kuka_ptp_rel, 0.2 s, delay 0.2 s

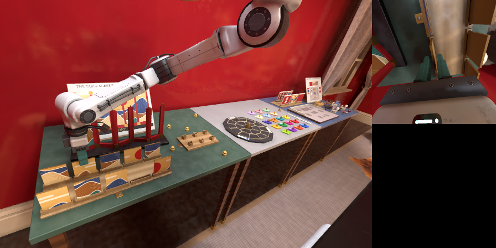R joints -22 61 -104 83 62 -74 21, 588 476 91, 0 0 -100, -100 -1 0, 20. Torso joints 599. Base. Camera -22 456 570, 72 -51 -47, -52 -85 13

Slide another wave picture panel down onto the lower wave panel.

PTP_REL {A1 -0.08, A2 -0.04, A3 0.01, A4 -0.16, A5 0.02, A6 0.06, A7 -0.07}
GRIP(0.0)
